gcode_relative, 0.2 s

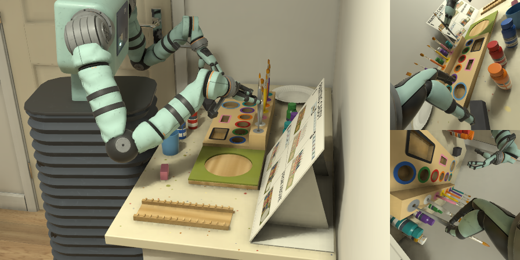R 506 -125 171, 88 8 -47, -9 100 -1, 1, tips 13 28 104, 14 47 105, 5 37 56. L 351 187 120, 0 0 -100, -77 63 0, 80, tips 12 7 104, 18 -85 105, 3 -85 105. Base. Camera 425 -1572 780, -7 90 -44, 100 6 -3

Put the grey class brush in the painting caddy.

T1 G91 G1 X-0.4 Y0.1 Z-3.8 A0.2 B-0.2 C0.0 S0.0
T2 G91 G1 X0.0 Y0.0 Z0.0 A0.0 B0.0 C0.0 S79.2
